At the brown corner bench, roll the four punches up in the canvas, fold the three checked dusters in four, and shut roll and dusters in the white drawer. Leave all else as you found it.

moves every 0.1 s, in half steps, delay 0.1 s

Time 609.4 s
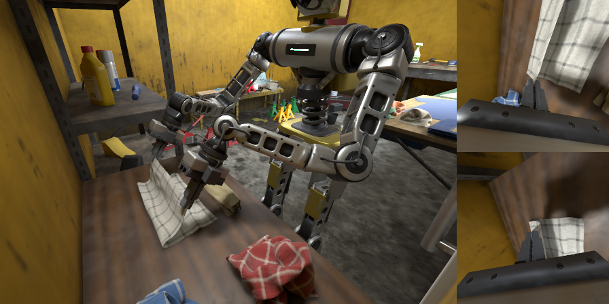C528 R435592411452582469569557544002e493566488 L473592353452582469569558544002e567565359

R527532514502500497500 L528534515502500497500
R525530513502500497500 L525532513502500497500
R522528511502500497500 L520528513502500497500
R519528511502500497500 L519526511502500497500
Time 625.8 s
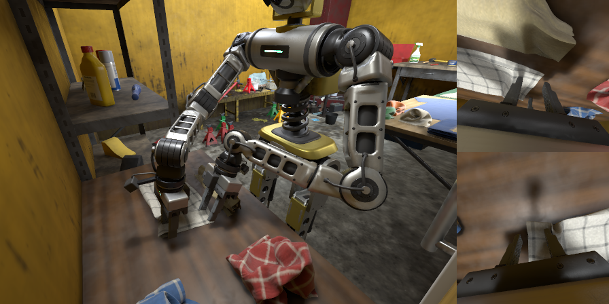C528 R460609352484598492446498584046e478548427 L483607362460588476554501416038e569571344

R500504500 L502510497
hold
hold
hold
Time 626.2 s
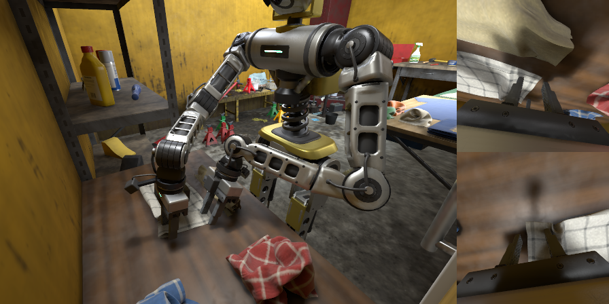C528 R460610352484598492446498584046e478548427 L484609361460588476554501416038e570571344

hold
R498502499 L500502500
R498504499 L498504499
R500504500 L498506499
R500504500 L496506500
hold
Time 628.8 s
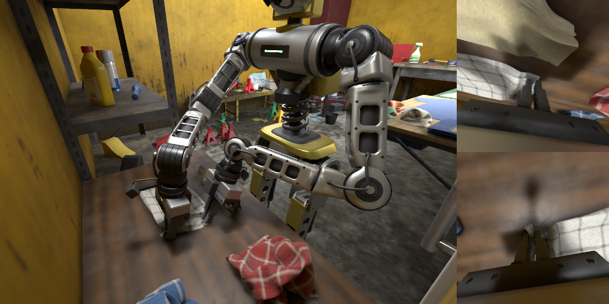C528 R461611350484598493445497584010e481546424 L483610360459588476554502416006e571571344

R501506494498500499495
L502510497
R501508498
hold
R501508498501502498490
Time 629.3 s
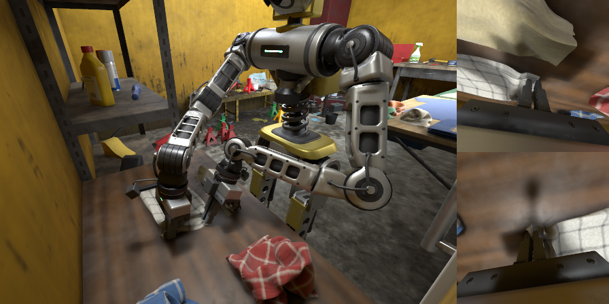C528 R461611349484598492445498584005e481545423 L483610360459588476554502416006e571571343

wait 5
L498502499500500500500
hold
L498502499500500500495
hold
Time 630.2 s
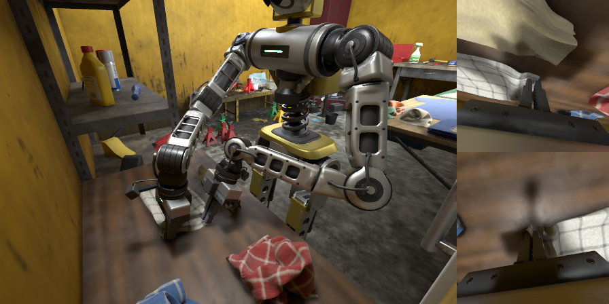C528 R461611349484599493446497584004e482545423 L483610360458588476554502416006e571571343

hold
L500502500
hold
hold
hold
L500500500
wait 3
L498502499500500500510
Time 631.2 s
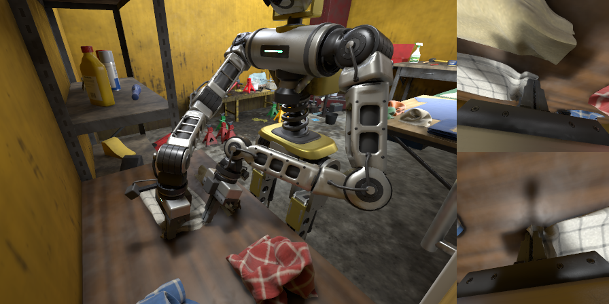C528 R461611349484599493446497584004e482545423 L483610360458588476554502416002e571571343

L498502499500500500508
hold
hold
hold
hold
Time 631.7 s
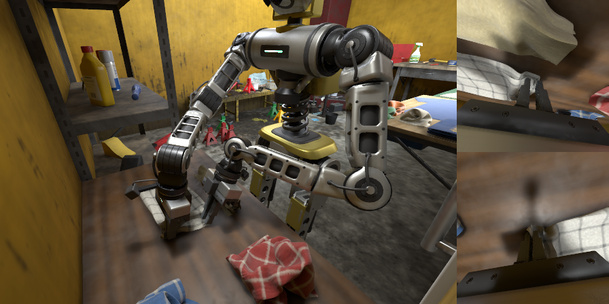C528 R461611349484599493446497584004e482545423 L483610360458588476554502416012e571571343

hold
hold
L500500500500500500495
L500500500500500500495
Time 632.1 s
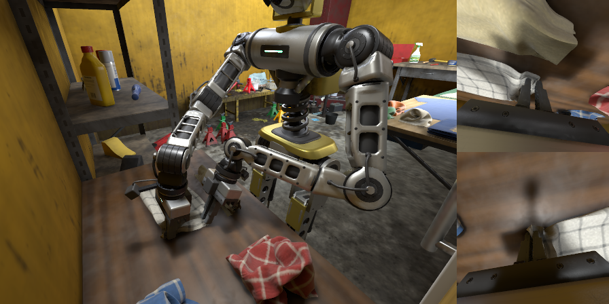C528 R461611349484599493446497584004e482545423 L483610360458588476554502416002e571571343

hold
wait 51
L499502497501500498500
hold
hold
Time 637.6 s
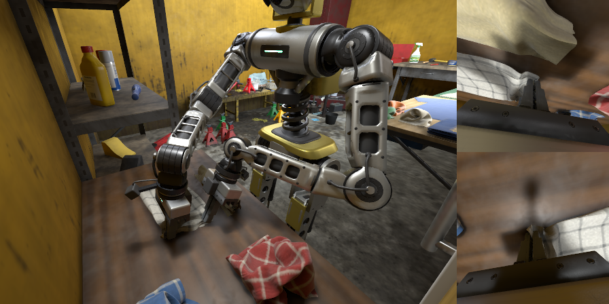C528 R461611349484599493446497584004e482545423 L483610360459588476554502416003e570571343

L498502499
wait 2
R501504503 L502502501499500497500
R501500503 L504504500
R501494505497500501500 L503498502
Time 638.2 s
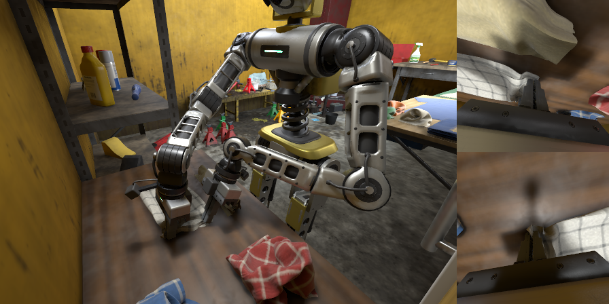C528 R461611349484599493446498584004e481545423 L483610360460588476554502416003e570571344

R500486507497502501500 L504490505
R499482506499502502500 L502486508500502500500
R500480504499502502500 L500484507498502499500
R500480504 L500484507
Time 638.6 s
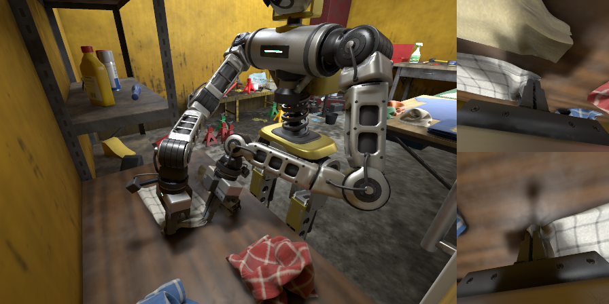C528 R461608350483598492447498585004e479547426 L484608361460588476553501415003e570571344

R500482504497502501500 L499482509
R500482504 L500482507498502499500
R501482505499502502500 L501484505
R501484503 L501488505
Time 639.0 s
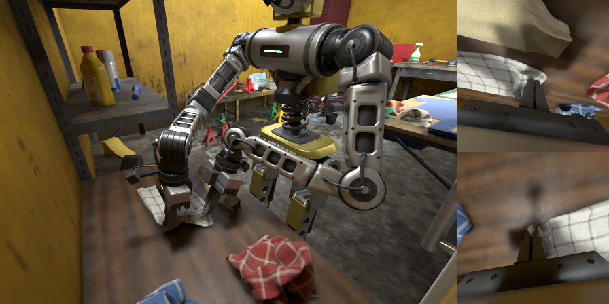C528 R461603351482598490448499585004e476548429 L484604363460588475552500415003e568571344

R500490504 L501490505
R499494502 L501494503
hold
hold
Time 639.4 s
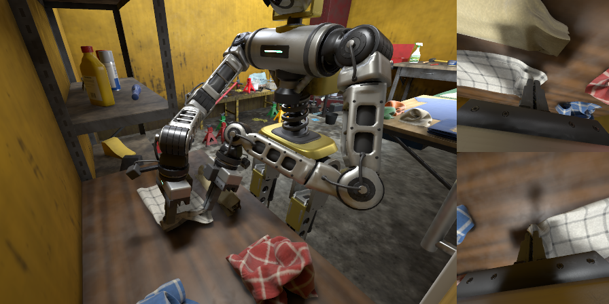C528 R461601352482598490448499585004e476548429 L484602364460588475552500415003e567571344

hold
hold
Le505512519
Le512526545
Le515532563
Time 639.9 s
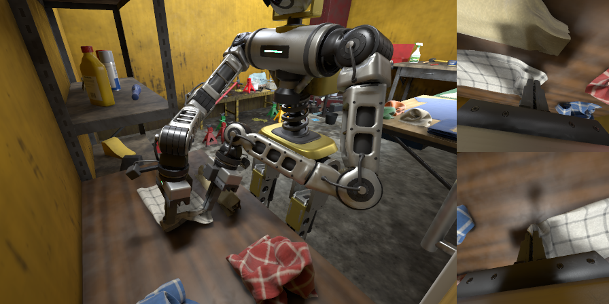C528 R461601352482598490448499585004e476548429 L484602364460589476552500415003e568572346

L500500500e515530570
Le513526574
Le509522569
Le504512543
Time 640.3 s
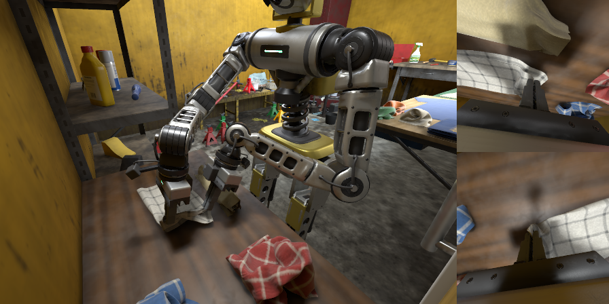C528 R461601352482598490448499585004e476547429 L484602364460589476552500415003e571579360

hold
hold
hold
Re508508502
Re521520501
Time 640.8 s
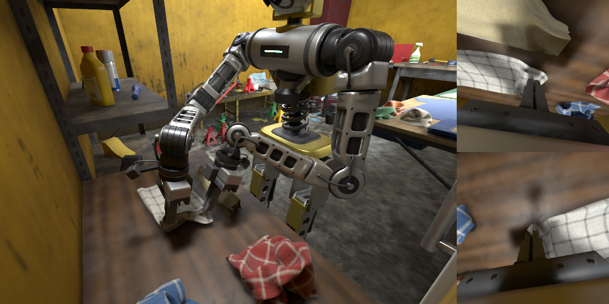C528 R461601352482598490448499585004e476547429 L484602364460589476552500415003e572580366

Re529524499
R500500500499502502500e533522497
R500500500e534520495
Re529516494
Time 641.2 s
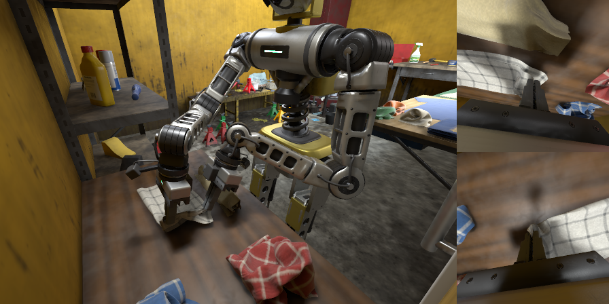C528 R461601352482598490449499586004e481552429 L484602364460588476552500415003e571580366

hold
hold
R500500500
L500500500500500500511
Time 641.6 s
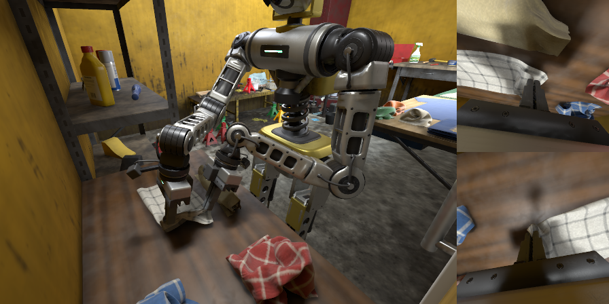C528 R461601352481598490449499586004e485554428 L484602364460588476552500415003e572580366

R499496502 L501504498
R497488505499500502500 L504508498500500500520
R492474509497498505500 L507506500498502503500
R489462514493498512500 L510500506494504510506
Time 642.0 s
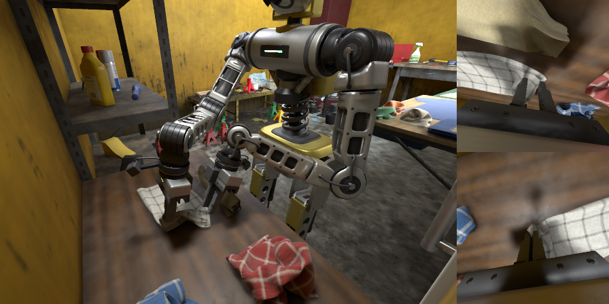C528 R461599352480597489449499586004e484554429 L484603364460588475552500415023e572580366

R487452518489500514500 L516492512492506514500
R489446519488500516500e491520530 L523484516492508516505
R489442519487500518500e492516525 L525478520491508518500
R487440520489500519500e487512525 L526476518491508518506
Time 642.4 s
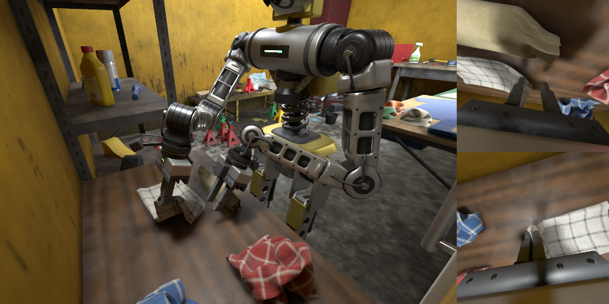C528 R458588356470593481448501585004e482558435 L488601366449582473548500412033e581580365

R486438519489500519500 L522474518491508518500
R487438518488500516500 L515472514491508518504
R487440518488502516500 L506472509490508520500
R487440518487502518500 L498472503491508523503
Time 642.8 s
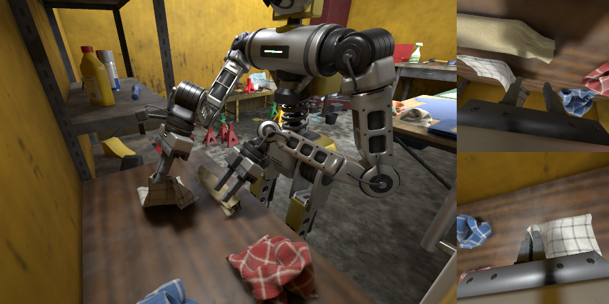C528 R455573361456585471448502585004e477560441 L493594370435570471541500409043e593578364

R490440517487502518500 L491470506490510527500
R490442517487502518500 L487466511489512529504
R490442517487502518500 L483462513489514529500
R490442517485502517500e491498511 L481460516491514530504
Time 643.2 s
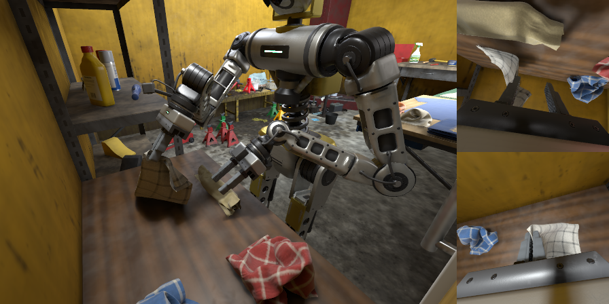C528 R453562364446576464449504586004e475559443 L490588371422555472535501406050e598576362

R491440518485504517500 L477460519491512530500
R492440516487504518500 L474458519489512529500
R494448513489502514500 L475462518492510525500
R494462510491502511500 L480470514495508520500
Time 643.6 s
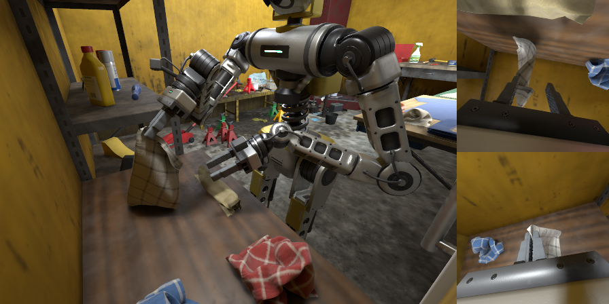C528 R451548368436564458450506586004e472558446 L485579375409535476525500403054e600575361

R496478507 L488482509495506511500
R499490502498500503500
hold
R500500500
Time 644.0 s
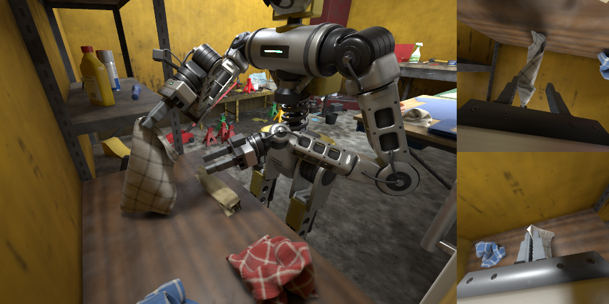C528 R451544369433560456450507586004e470557446 L483575377406528479522500402054e600575362

hold
hold
hold
hold
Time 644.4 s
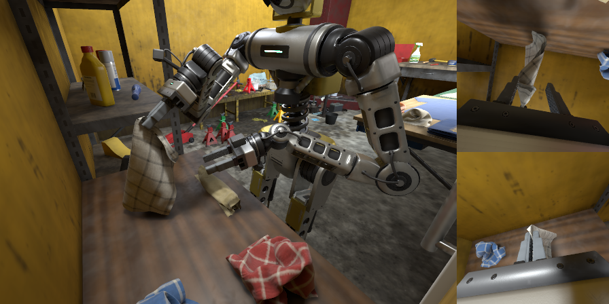C528 R451544369433560456450507586004e470557446 L483576377406528479522500402054e600575362

hold
hold
hold
hold
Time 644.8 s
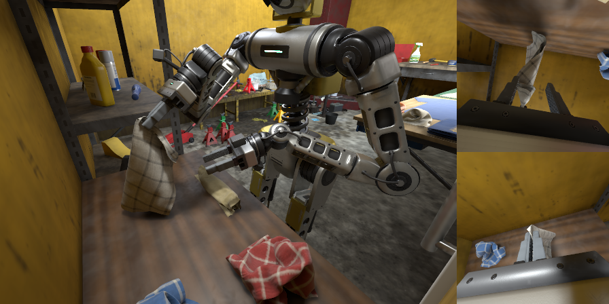C528 R451544369433560456450507586004e470557446 L483576377406528479522500402054e600575362

hold
hold
hold
hold
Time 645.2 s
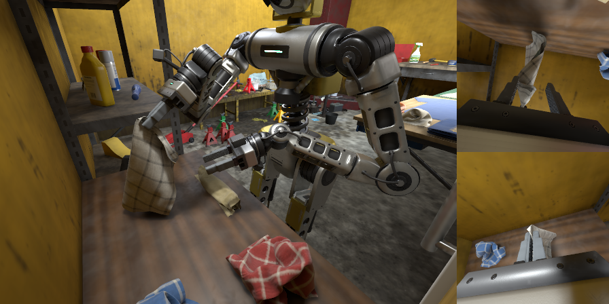C528 R451544369433560456450507586004e470557446 L483576377406528479522500402054e600575362

hold
hold
L496504495
L489510484501498498500
L478518468502496497500
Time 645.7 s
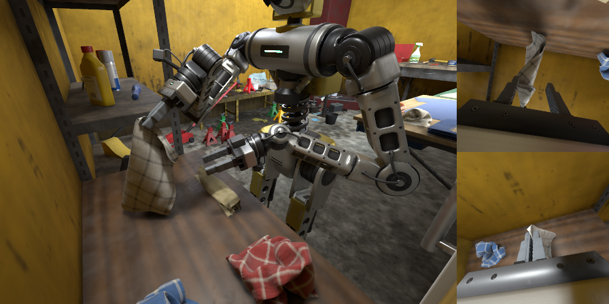C528 R451544369433560456450507586004e470557446 L482576376406528479522500403054e600575361

L467524454502494497500
L460528438505492496500e469504486
L458528427507490493500e466504486
L459528421509490489500e462504486
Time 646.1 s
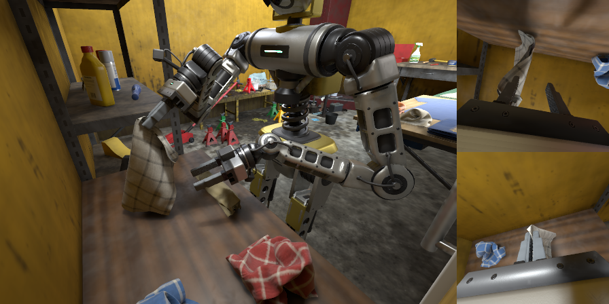C528 R451544369433560456450507586004e470557446 L475582365409532475527502404054e594576359

L465526423511488486500e461504488
L471524428515488483500e460506492
L475524440517492480500e458506496
L479522454521498478500e458504500
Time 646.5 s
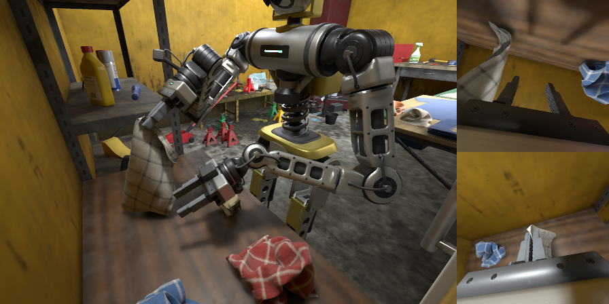C528 R451544369433560456450507586004e470557446 L467588347416547471536508407054e583577356

L480516467522502479500e457504502
L481510481526508481500e455502501
L480502495529516483500e453502500
L480492506531522488500e453500500
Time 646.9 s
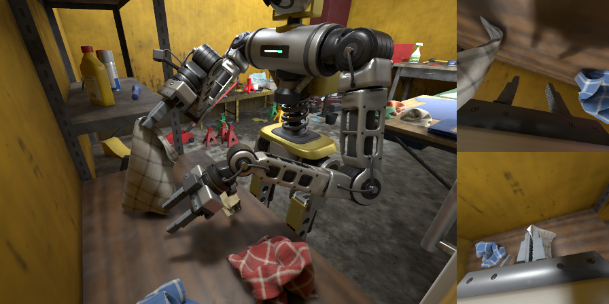C528 R451544369433560456450507586004e470557446 L462590342423563487532521408054e573577356

L484484518530528493500e457498502
L490478527529534494500e460496501
L499474537529542499500e463496503
L507470542526548504500e469496505
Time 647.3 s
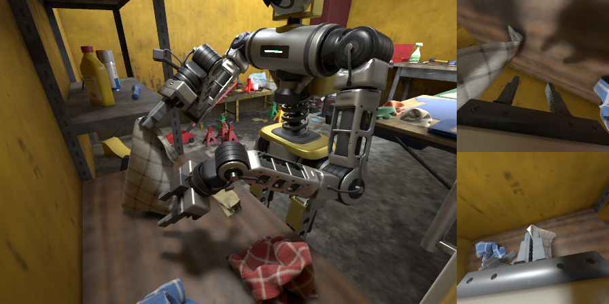C528 R451544369433560456450507586004e470557446 L460586348427565522510541409054e564577356

L516466543522552511500e475496503
L522460541519552519500e479498504
L525454536518548525500e482498503
L525450532517544529500e484496504
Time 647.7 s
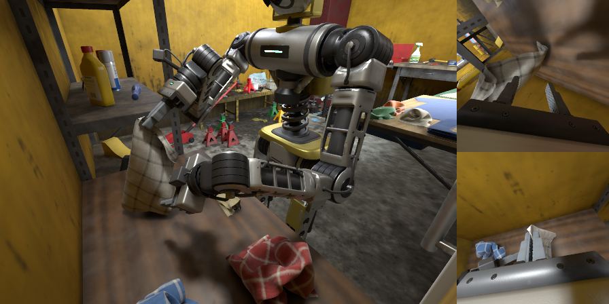C528 R451544369433560456450507586004e470557446 L464577357435550557470552420054e559576357

L527448526514540530500e484496504
L525452517512534531500e485498502
L523458512510528530500e489498503
L521466508509520524500e492498502
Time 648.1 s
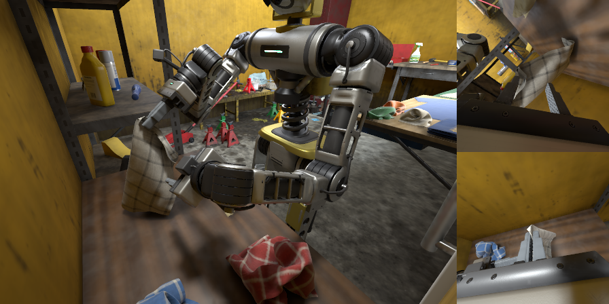C528 R451544369433560456450507586004e470557446 L469568361442531576442550435054e557576358

L516476505506514518500
L510484504504508512500
L503492502503504507500
hold
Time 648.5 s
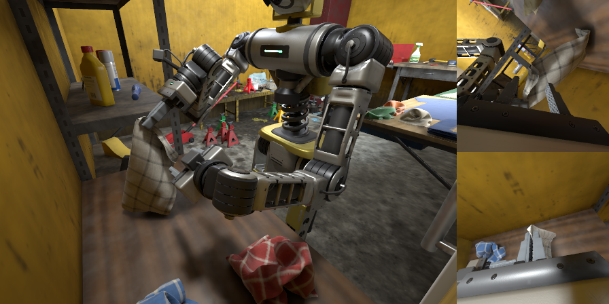C528 R451544369433560456450507586004e470557446 L472563362446521582430544443054e556575358

hold
L497502505
L491502511
L487504518
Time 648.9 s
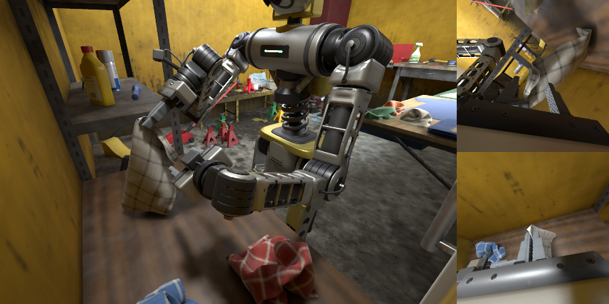C528 R451544369433560456450507586004e470557446 L472563362447520582430544444054e556576358

L485504521
L484504523
L484504523
L483506525
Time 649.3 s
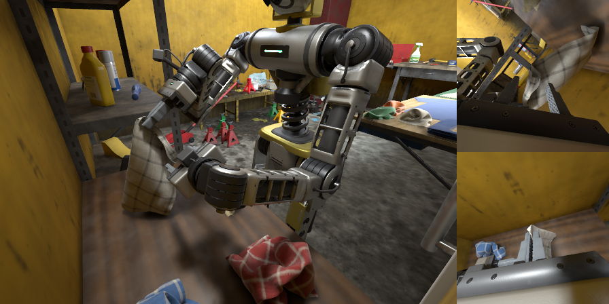C528 R451544369433560456450507586004e470557446 L469564367447520582430544444054e554576360

L484506523500500500497
L484504523
L484504523
L486504519
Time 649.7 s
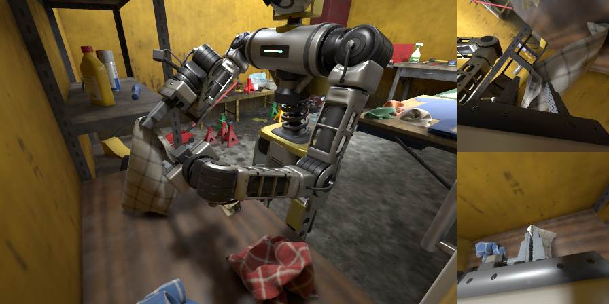C528 R451544369433560456450507586004e470557446 L464565373447520582430544444051e552576364

L490502513
hold
L499500502
hold
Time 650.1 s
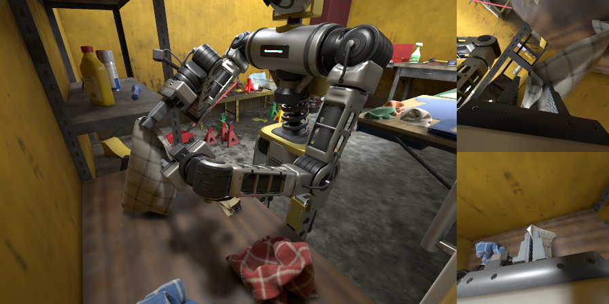C528 R451544369433560456450507586004e470557446 L463565375447520582430544444051e551576365

hold
hold
L500500500500500500488
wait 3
L500500500500500500486
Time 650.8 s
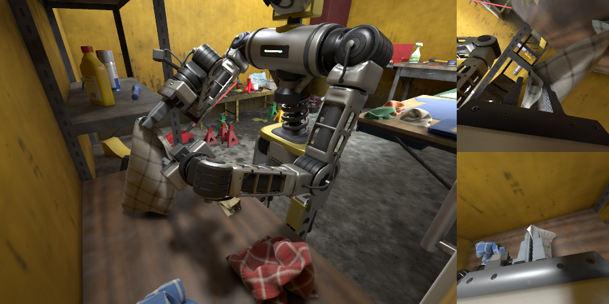C528 R451544369433560456450507586004e470557446 L463565375447520582430544444039e551576365

hold
L502498501500500500487
hold
hold
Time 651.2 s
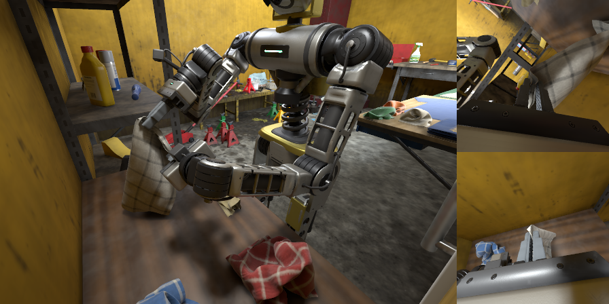C528 R451544369433560456450507586004e470557446 L463565375447520582430544444014e551576365

L502500501500500500493
L502500501500500500493
L500500500498500499495
L500500500
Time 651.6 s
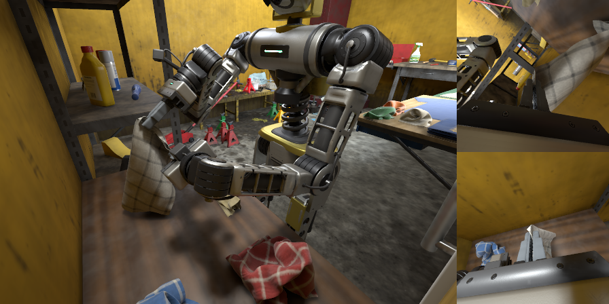C528 R451544369433560456450507586004e470557446 L463565375447520582430544444004e552576365

L500500500500500500500
hold
hold
hold
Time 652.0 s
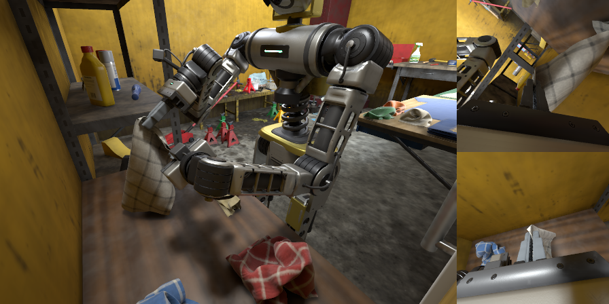C528 R451544369433560456450507586004e470557446 L463565375447521582430544443003e552576365

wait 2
R500498500498502499500 L500498500495500504500
R500494500495504497500 L500498500488500509500
R499492502493506496500 L498498499483498513500
R498490503491506495500 L498496499478498517500
R497490505490508496500 L498496499475500518500
